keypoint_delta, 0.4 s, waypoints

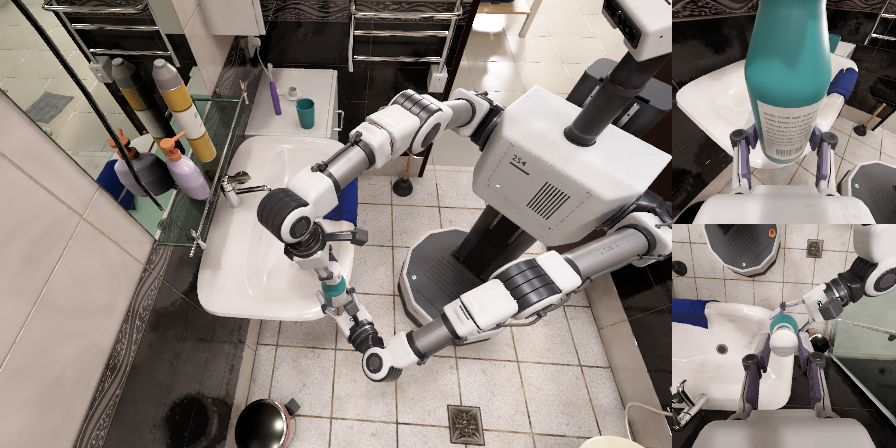R -21 633 269, 29 96 0, 2 0 -100, 34. L -23 797 279, -50 26 83, 86 0 52, 55. Camera 904, -1 86 51, 100 2 0

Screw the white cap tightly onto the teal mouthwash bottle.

R498501501502499467500499535 L500500500492499496508499505
